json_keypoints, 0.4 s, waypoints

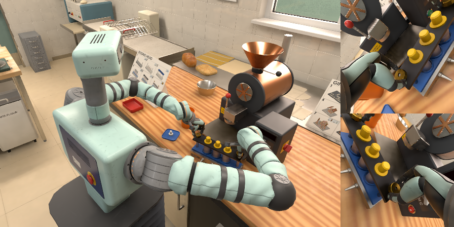R 502 -251 123, -1 -2 -100, 87 49 -2, 13, tips 13 23 104, 12 59 105, 6 38 53. L 476 -31 124, -1 -1 -100, -98 17 1, 13, tips 14 -22 104, 13 -58 105, 6 -38 52. Base. Camera -247 -559 870, 58 58 -57, 70 -71 -1
{"right": {"points": [503.8, -248.4, 243.0, 487.8, -258.7, 123.4, 516.5, -242.4, 122.7], "thumb": [12.7, 22.9, 104.0], "index": [12.1, 58.9, 105.2], "middle": [5.6, 38.1, 52.6]}, "left": {"points": [477.7, -30.0, 243.9, 460.0, -28.0, 124.1, 492.6, -33.7, 123.8], "thumb": [13.5, -22.3, 103.8], "index": [13.1, -58.5, 105.0], "middle": [5.7, -37.6, 52.5]}, "base": [0.0, 0.0, 0.000]}

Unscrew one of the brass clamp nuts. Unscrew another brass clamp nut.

{"right": {"points": [503.7, -250.5, 243.9, 500.6, -261.0, 124.0, 505.1, -241.5, 123.8], "thumb": [12.8, 33.9, 101.0], "index": [14.6, 44.2, 101.3], "middle": [5.6, 38.1, 52.5]}, "left": {"points": [477.0, -31.1, 244.6, 468.3, -37.2, 124.6, 484.1, -25.0, 124.5], "thumb": [14.6, -33.6, 101.0], "index": [14.4, -45.4, 101.6], "middle": [5.7, -37.7, 52.4]}, "base": [-0.1, 0.1, 0.000]}
